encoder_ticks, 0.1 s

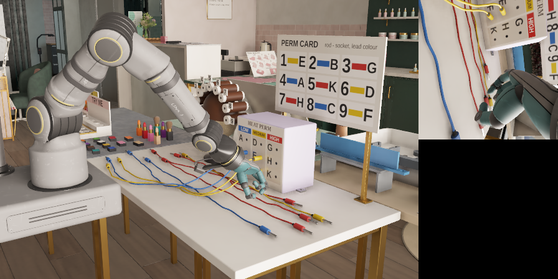R joints -109 -42 -138 117 15 -13 -89, 487 -237 63, 16 -45 -88, 96 29 2, 11, tips 15 23 90, 15 57 92, 5 36 62. Torso joints 579. Base. Camera -204 -1055 486, 53 81 -25, 83 -55 0
803,1575,475,3377,2222,1901,1032,11,15,23,90,15,57,92,5,36,62,579,0,0,2048

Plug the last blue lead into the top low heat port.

817,1568,444,3374,2307,1838,1019,12,15,23,90,15,57,92,5,36,62,578,0,0,2048
